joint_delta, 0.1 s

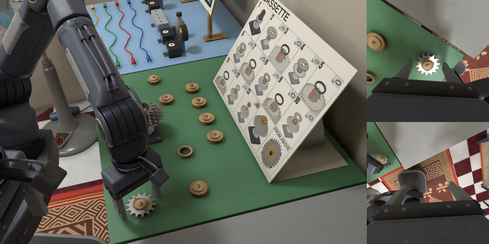R joints -2 0 2 90 -20 92 4, 373 -298 246, 0 0 -100, 0 -100 0, 110. L joints -27 48 13 87 -29 62 9, 448 -49 22, 0 0 -100, -70 -71 0, 77. Torso joints 408. Base. Camera 634 -540 665, -12 76 -64, 99 10 -7

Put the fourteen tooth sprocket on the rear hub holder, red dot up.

L499499499501498499501462 B500500500
